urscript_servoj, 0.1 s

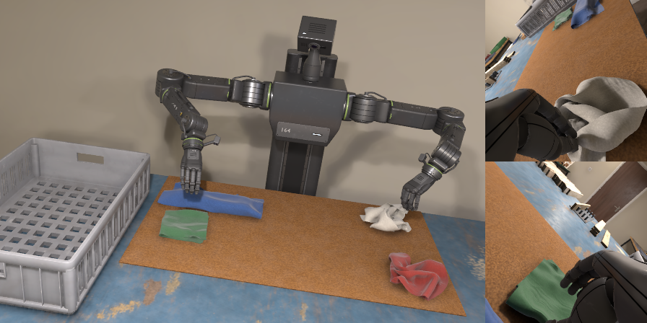R joints 112 76 -119 114 66 -42 37, 533 -320 94, 14 3 -99, 97 21 14, 41, tips 12 13 105, 18 66 105, 3 66 105, -11 66 102, -23 68 92. L joints 100 94 -105 115 112 -57 -43, 405 357 72, 0 0 -100, -57 82 0, 0, tips 12 -36 105, 16 -47 106, 3 -47 106, -11 -40 102, -23 -41 92. Torso joints 620. Base. Camera 1856 -92 807, -91 -6 -41, -11 99 10
servoj([1.9557, 1.3312, -2.0754, 1.9840, 1.1466, -0.7245, 0.6497]) # right
rq_move(127) # right
set_thumb([0.012, 0.013, 0.105]) # right
set_index([0.018, 0.066, 0.105]) # right
set_middle([0.003, 0.066, 0.105]) # right
set_ring([-0.011, 0.066, 0.102]) # right
set_little([-0.023, 0.068, 0.092]) # right
servoj([1.7506, 1.6482, -1.8273, 2.0022, 1.9497, -0.9919, -0.7472]) # left
rq_move(255) # left
set_thumb([0.012, -0.036, 0.105]) # left
set_index([0.016, -0.047, 0.106]) # left
set_middle([0.003, -0.047, 0.106]) # left
set_ring([-0.011, -0.040, 0.102]) # left
set_little([-0.023, -0.041, 0.092]) # left
set_torso([0.620])
set_base([0.000, 0.000, 0.0000])

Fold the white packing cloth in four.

servoj([1.9620, 1.3319, -2.0708, 1.9931, 1.1732, -0.7202, 0.6162]) # right
rq_move(125) # right
set_thumb([0.013, 0.012, 0.105]) # right
set_index([0.018, 0.067, 0.105]) # right
set_middle([0.004, 0.067, 0.105]) # right
servoj([1.7576, 1.6447, -1.8154, 2.0077, 1.9468, -1.0030, -0.7251]) # left
set_thumb([0.015, -0.058, 0.095]) # left
set_index([0.017, -0.036, 0.101]) # left
set_middle([0.004, -0.039, 0.103]) # left
set_ring([-0.011, -0.041, 0.102]) # left
